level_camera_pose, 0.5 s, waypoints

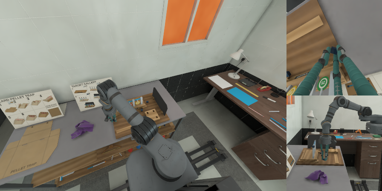R -288 860 475, 0 100 1, -79 0 -61, 25. Base. Camera 919, 0 73 68, 100 0 0
R428715369500600501421500439025 B500500500

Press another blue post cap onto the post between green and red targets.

R438688384500600500451500413000
